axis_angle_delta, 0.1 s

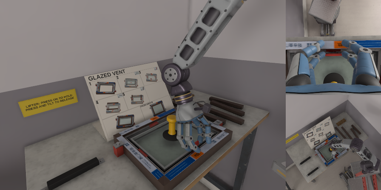R 495 368 64, -38 -18 -91, -42 91 0, 44, tips 19 -30 146, 18 30 147, -18 31 147, -18 -31 147. Base. Camera 107 625 429, 91 -18 -37, -22 -97 -6

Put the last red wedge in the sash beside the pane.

position: -0.1 0.0 -0.4; rotation: -0.10 0.04 0.99 0.3; gripper: 4.4; thumb: 0.0 0.0 0.0; index: 0.0 0.0 0.0; middle: 0.0 -0.7 -0.1; ring: 0.0 0.6 -0.2
base: 0.0 0.0 0.0
